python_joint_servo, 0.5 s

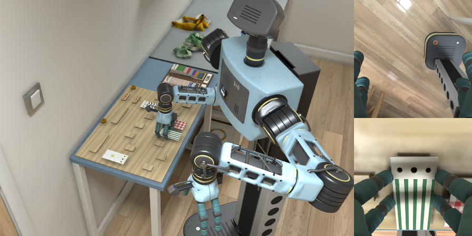R joints -30 -5 15 128 4 -98 116, 253 -298 22, 0 0 -100, -65 -76 -1, 45, tips 18 -29 130, 19 32 131, -19 31 131, -19 -30 131. L joints 151 79 -131 113 107 -105 122, 384 371 396, 0 0 -100, 0 -100 0, 112, tips 19 66 131, 19 -66 131, -19 -66 131, -19 66 131. Torso joints 789. Base. Camera 676 936 1288, -27 -69 -67, -94 35 2
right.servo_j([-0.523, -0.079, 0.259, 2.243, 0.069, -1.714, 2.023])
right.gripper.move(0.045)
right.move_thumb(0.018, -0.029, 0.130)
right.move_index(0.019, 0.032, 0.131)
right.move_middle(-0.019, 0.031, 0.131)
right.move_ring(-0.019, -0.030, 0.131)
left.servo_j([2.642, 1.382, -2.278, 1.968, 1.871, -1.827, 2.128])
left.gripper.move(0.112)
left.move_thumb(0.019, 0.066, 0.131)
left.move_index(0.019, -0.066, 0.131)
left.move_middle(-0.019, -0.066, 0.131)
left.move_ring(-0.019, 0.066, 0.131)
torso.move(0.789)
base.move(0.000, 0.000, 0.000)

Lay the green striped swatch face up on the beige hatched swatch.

right.servo_j([-0.534, -0.046, 0.417, 2.379, 0.187, -1.861, 1.947])
right.gripper.move(0.031)
right.move_thumb(0.019, -0.017, 0.128)
right.move_index(0.019, 0.012, 0.126)
right.move_middle(-0.019, 0.011, 0.126)
right.move_ring(-0.019, -0.011, 0.126)
left.servo_j([2.642, 1.382, -2.278, 1.968, 1.871, -1.827, 2.129])
